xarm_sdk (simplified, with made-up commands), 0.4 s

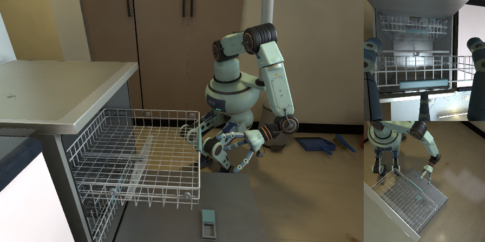R 383 366 554, 72 -51 -47, 69 57 44, 142, tips 0 -82 147, 71 41 147, -71 41 147. Camera 1003 794 1086, -58 -66 -47, -75 66 0
arm.set_servo_cartesian([383.1, 365.8, 553.5, 136.6, 50.0, 93.8])
arm.set_gripper_position(850)
arm.move_thumb(0.0, -81.9, 146.7)
arm.move_index(70.8, 40.8, 146.7)
arm.move_middle(-70.8, 40.8, 146.7)

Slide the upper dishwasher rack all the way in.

arm.set_servo_cartesian([422.1, 333.9, 549.3, 136.6, 50.0, 93.9])
arm.move_thumb(0.0, -81.8, 146.7)
arm.move_index(70.7, 40.7, 146.8)
arm.move_middle(-70.7, 40.7, 146.8)
